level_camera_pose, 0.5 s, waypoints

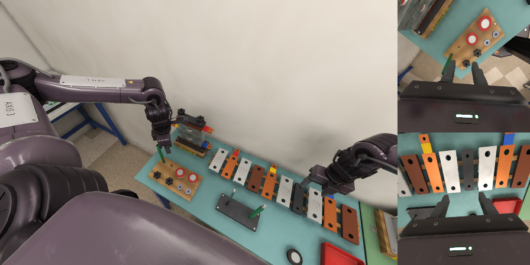R 450 594 202, 0 100 0, 88 0 -48, 65. L -136 551 371, 1 100 -1, 20 -1 -98, 36. Base. Camera 779, 0 77 64, 100 0 0
R613649301500600500588500452065 L466638343501600499520499402036 B500500500

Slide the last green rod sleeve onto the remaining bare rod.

R612648301 L450642354500600500520500402036
